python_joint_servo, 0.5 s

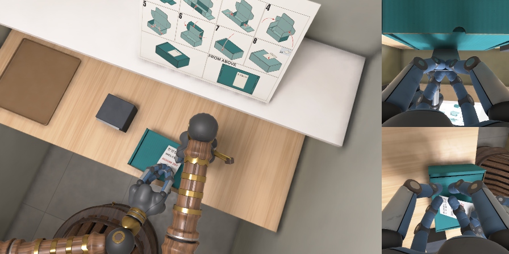R joints 39 28 -52 74 24 -102 -119, 644 -308 136, -19 1 -98, -62 77 13, 24, tips 0 -22 178, 22 0 179, 0 21 179, -21 0 178. L joints -43 8 -22 75 -55 -59 35, 567 -228 140, 85 -9 -52, -30 73 -61, 4, tips 0 12 177, 12 0 177, 0 -12 176, -12 0 177. Torso joints 643. Base. Camera 534 -343 1134, 21 8 -97, 35 -94 0
right.servo_j([0.687, 0.494, -0.904, 1.289, 0.427, -1.787, -2.078])
right.gripper.move(0.024)
right.move_thumb(0.000, -0.022, 0.178)
right.move_index(0.022, 0.000, 0.179)
right.move_middle(0.000, 0.021, 0.179)
right.move_ring(-0.021, 0.000, 0.178)
left.servo_j([-0.745, 0.142, -0.379, 1.307, -0.956, -1.023, 0.606])
left.gripper.move(0.004)
left.move_thumb(0.000, 0.012, 0.177)
left.move_index(0.012, 0.000, 0.177)
left.move_middle(0.000, -0.012, 0.176)
left.move_ring(-0.012, 0.000, 0.177)
torso.move(0.643)
base.move(0.000, 0.000, 0.000)

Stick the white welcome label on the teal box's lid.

right.servo_j([0.528, 0.557, -0.874, 1.073, 0.507, -1.724, -2.034])
right.move_thumb(0.000, -0.022, 0.179)
right.move_index(0.021, 0.000, 0.179)
right.move_middle(0.000, 0.022, 0.179)
right.move_ring(-0.022, 0.000, 0.179)
left.servo_j([-0.732, 0.184, -0.346, 1.316, -0.654, -1.091, 0.398])
left.gripper.move(0.000)
left.move_thumb(0.000, 0.009, 0.176)
left.move_index(0.005, 0.000, 0.173)
left.move_middle(0.000, -0.006, 0.174)
left.move_ring(-0.005, 0.000, 0.174)
